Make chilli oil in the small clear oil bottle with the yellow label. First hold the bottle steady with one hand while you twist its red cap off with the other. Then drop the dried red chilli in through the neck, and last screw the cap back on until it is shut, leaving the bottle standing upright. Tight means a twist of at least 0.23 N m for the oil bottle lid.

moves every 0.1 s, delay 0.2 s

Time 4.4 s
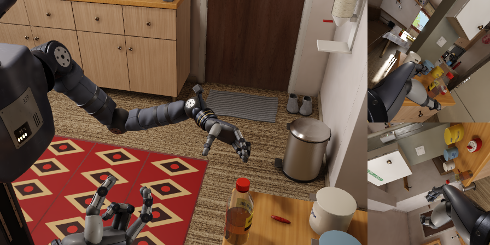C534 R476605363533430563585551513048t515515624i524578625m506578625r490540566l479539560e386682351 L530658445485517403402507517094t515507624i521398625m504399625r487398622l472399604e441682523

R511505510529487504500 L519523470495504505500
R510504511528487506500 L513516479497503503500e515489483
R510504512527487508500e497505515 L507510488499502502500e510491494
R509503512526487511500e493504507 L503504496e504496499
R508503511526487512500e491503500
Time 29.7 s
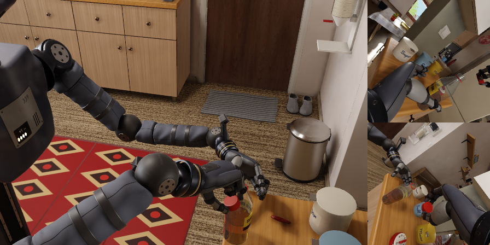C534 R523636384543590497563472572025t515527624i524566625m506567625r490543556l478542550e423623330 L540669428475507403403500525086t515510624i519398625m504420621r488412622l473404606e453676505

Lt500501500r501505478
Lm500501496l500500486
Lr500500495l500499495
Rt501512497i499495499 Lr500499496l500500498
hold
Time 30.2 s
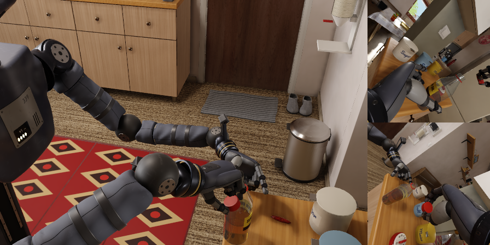C534 R523636384543590497563472572025t514527625i524565625m507567625r490543556l478542550e423623330 L540669428475507403403500525072t515513623i515394624m506456575r490460571l479461562e453676505

Lr500500499
hold
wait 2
Rt502511497
hold
hold
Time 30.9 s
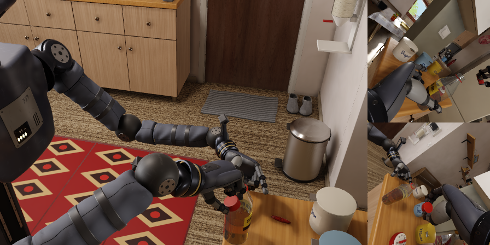C534 R523636384543590497563472572025t514527625i524565625m507567625r490543556l478542550e423623330 L540669428475507403403500525072t515512623i515394624m506456575r490460566l478461560e453676505

hold
L501500500502501497500t500495501i500511502
L503500499504503493500t500489501i500518502
L506500499508505488500t500487501i500516501
L508502498512507484500t500487500i500512500
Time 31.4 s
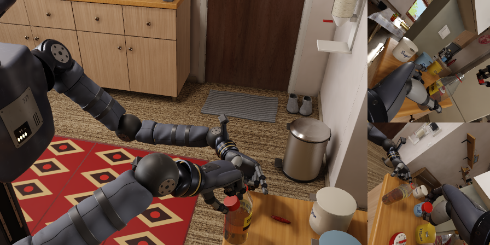C534 R523636384543590497563472572025t515527624i524565625m507567625r490543556l478542550e423623330 L540670428475509404403501526069t515511623i515397624m506456575r490460566l478461560e453676504

L511502498515509480500t500488500i500512500
L512502497517510476500t500488500i500512500
L511501497518510475500t500488500i500512500
L510501496518510475500t500489500i500505500
L511502496518510475500t500491500i500505500
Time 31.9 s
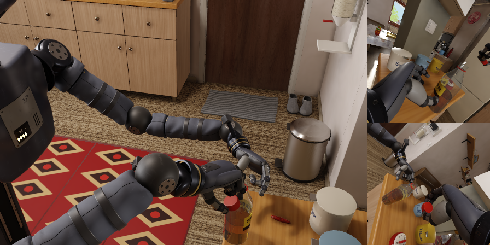C534 R523636384543590497564472572025t515527624i524566625m507567625r490543556l478542550e423623330 L545672427469539413412524542036t515490624i515422626m506456575r490460566l478461560e463665502

L510502496518511475500t500499500i500505499m500500499l501500499
L510502496518511475500t501488498i502517496m500500497r500500498l501499498
L510503496517511475500t500499500i500501500m499500500r500500499l501500500
L509503496517510475500t501489498i501507499m500500499r500500499l500500499
L509503496518510474500t499502501i498492502m500500502r500500501l500500501
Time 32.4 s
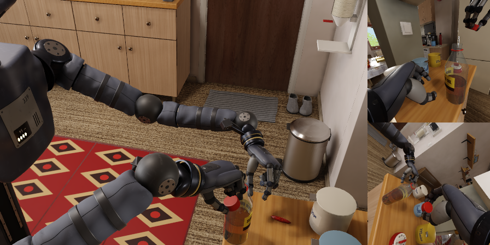C534 R523636384543590497564472572025t515527624i524566625m507567625r490543556l478542550e423623330 L551674426482576438440541568017t515478624i516435624m506457573r490460566l479461559e472652498

L509504496518510474500
L508505496518511475500i499493501m500500501
L508505495517511475500t500502500
L508505495517510475500
L508505496517510475500
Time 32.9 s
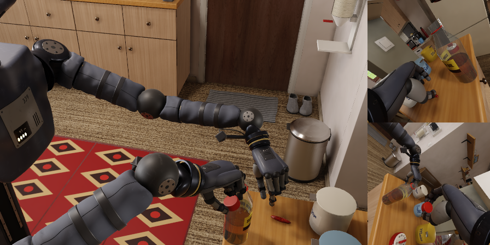C534 R523636384543590497564472572025t515527624i524566625m507567625r490543556l478542550e423623330 L557677425514593467475535590017t515476625i515431626m506457575r490460566l479461560e475645494

L508506497517510476500
L507506498515509479500
L505505498512507483500
L504503498508505488500e500501503
L502502499505503493500
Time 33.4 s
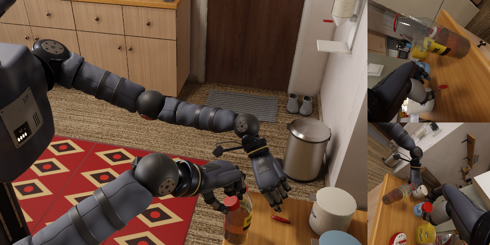C534 R523636384543590497563472572025t515527624i524565625m507567625r490543556l478542550e423623330 L563680424551585489504510599018t515476624i515430625m506457574r490460566l479461560e474646492

hold
L500500500500500499500
hold
L500500500500500500500
L500501500
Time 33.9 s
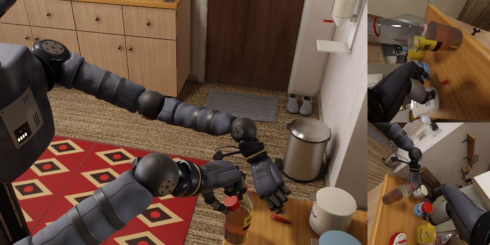C534 R523636384543590497564472572025t515527624i524566625m507567625r490543556l478542550e423623330 L564681423561579494510500599018t515476624i515430625m506457574r490460566l479461560e474646493

L500504500
L499508500
L499513500
L499518500
L499520500
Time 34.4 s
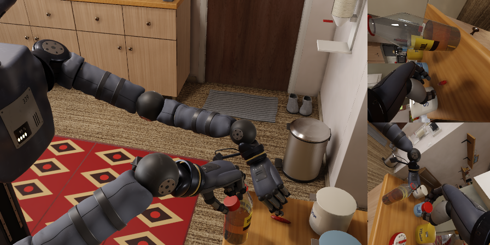C534 R523636384543590497563472572025t515527624i524566625m507567625r490543556l478542550e423623330 L564683423561579494510500599018t515476624i515430625m506457574r490460566l479461560e474647493

L500519499t500495500i500504500
L500515499i500505500
L499510500t500495500i500505500
L499506501t500496500i500505500
L500503501t500496500i500505500
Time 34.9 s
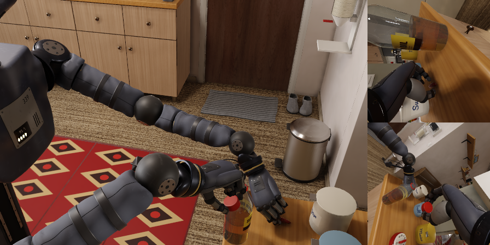C534 R523636384543590497564472572025t515527624i524566625m507567625r490543556l478542550e423623330 L564693423561579494510500599012t515472624i516434626m506457574r490460566l479461560e473649491

Lt500496500i500506500
Lt500496500i501507500
Lt500496500i501507499
Lt500496500i501508499
Lt500496500i501508499
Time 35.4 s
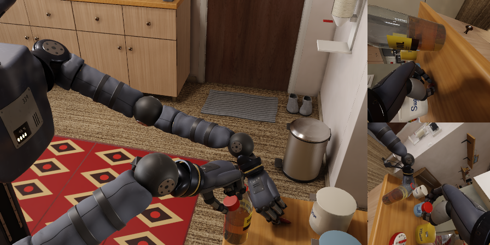C534 R523636384543590497563471572025t515527624i524566625m507567625r490543556l478542550e423623330 L564693423561579493510500599003t515466624i515440626m506457574r490460566l479461560e472650490

Lt500498499i501505498
Lt501494498i502508497m500500498r500500498l500500498
Lt501493498m500500497r500500497
Lt500492498i501509498m500500497r500500497l501500497
Lt500493498i501509497m500500497r500500497
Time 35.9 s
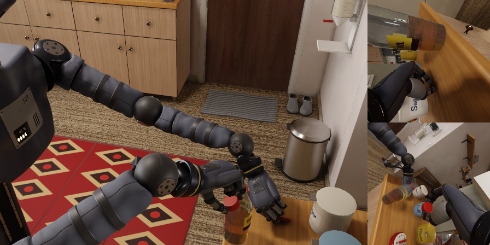C534 R523636384543590497563471572025t515527624i524566625m507567625r490543556l478542550e423623330 L564693423562579493510501599000t515464624i516443626m506457573r490460565l479461559e472650490

Lm500500497r500500497l501499498
Lt501493498m500500497r500500497l500500498
hold
L500501501m500500497r500499497l500500498
L500498501
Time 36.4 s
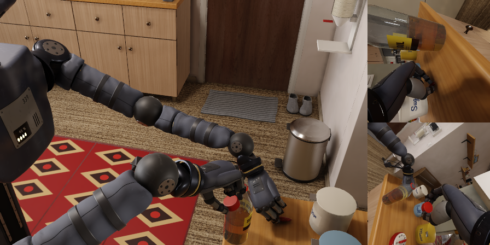C534 R523636384543590497563471572025t515527624i524566625m507567625r490543556l478542550e423623330 L564693423561579493510501599000t515464624i516444626m506456568r490460561l479460555e472650490

Rt502511498i499494498m499494498 L501492501
L501485500t500494498i501507498m500499498r500499499l500499499
L500480500t500496499i501505499m500499500r500499500l500499500
L499478500m500500501r500499501
L499480500m500501502l501500501
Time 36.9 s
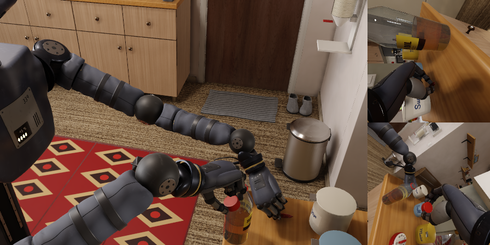C534 R523636384543590497563472572025t516526625i524565625m506566625r490543556l478542550e423623330 L564689423561579494510500600000t515464624i516444626m506456565r490459558l478460553e473649491

L500485500r500500501
L500492500
hold
L500499500
Rt500512497i499495499
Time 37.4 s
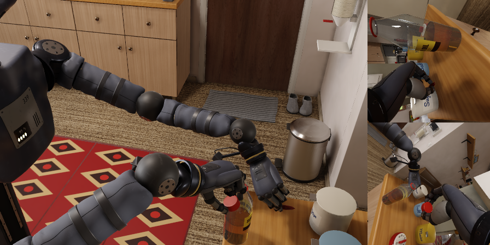C534 R523636384543590497564472572025t517526625i524565625m506566625r490543556l478542550e423623330 L564682423561579494510500599000t515465625i516444626m506456567r490458559l479459554e474647493

L500500500
hold
L500499500500500501500
L499495500499499503500
L497490499496497506500
L495483499493493511500
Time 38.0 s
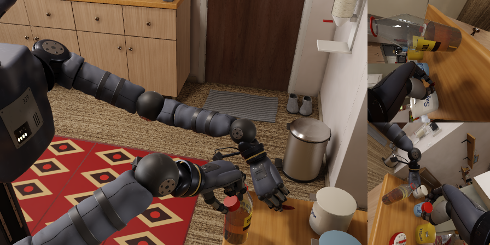C534 R523636384543590497564472572025t516527625i524565625m506567625r490543556l478542550e423623330 L564682423561579494510500599000t515465625i516444626m506456567r490458559l479459554e474647493

Rt499511497 L494475499491490516500
L493469498488488521500
L491466498486487524500
L491464498485486525500
L492464499485485525500
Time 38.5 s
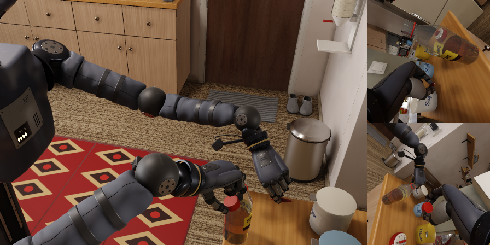C534 R523636384543590497563472572025t516526625i524565625m506567625r490543556l478542550e423623330 L561671422541590489494515599000t515465625i516444626m506456567r490458559l479459554e476642492

L491464499485485525500
L491465499485486525500
L491465499485486524500t501495498m500500501r500500501l500500501
L490466499486485525500e502496507
L490467499486485525500e501498508
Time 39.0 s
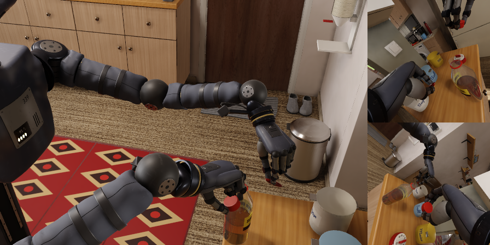C534 R523636384543590497563472572025t515526624i524565625m506567625r490543556l478542550e423623330 L554652421502595468457530585000t515465625i516444626m506456567r490458559l479459554e478636493

L489468498486486525500e500501506
L487474496487488526500e500502503
L484481493490490527500
L481490489494493528500
L480498487496496527500
